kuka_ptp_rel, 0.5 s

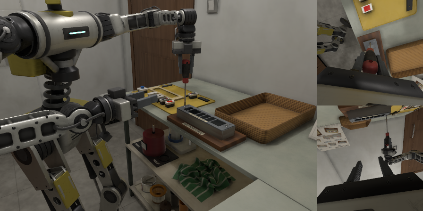R joints 22 62 -57 132 45 3 2, 359 -44 1028, 46 89 -1, -89 46 -5, 48. L joints 107 71 -102 116 -84 91 159, 382 312 1026, 0 0 -100, 91 42 0, 33. Torso joints 446. Base. Camera 611 -598 1246, -34 86 -37, 93 36 -2

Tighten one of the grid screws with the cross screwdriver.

R: PTP_REL {A1 0.05, A2 -0.04, A3 -0.02, A4 -0.03, A5 0.01, A6 -0.05, A7 0.01}
L: PTP_REL {A1 -1.55, A2 0.14, A3 1.43, A4 0.21, A5 -0.44, A6 0.17, A7 -23.28}
L: GRIP(0.0)
